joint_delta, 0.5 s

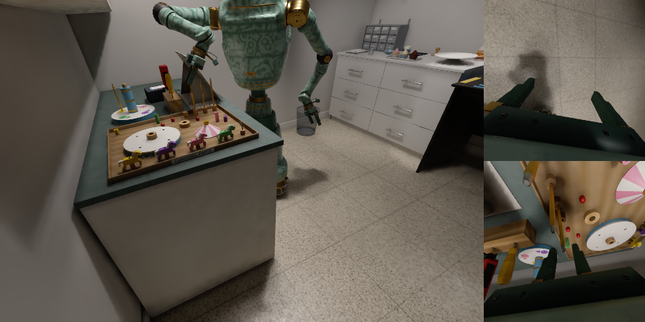R joints 107 31 -114 111 -149 108 -86, 503 -201 980, 37 -38 -85, 71 70 -1, 30. L joints -30 34 -61 65 -24 -63 62, -124 392 538, 8 46 -89, 84 45 31, 110. Torso joints 337. Base. Camera 1450 408 1233, -78 -30 -55, -32 94 -6

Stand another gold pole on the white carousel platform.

R465490478485480467535500 L501499500497500501500500 T501 B500500500
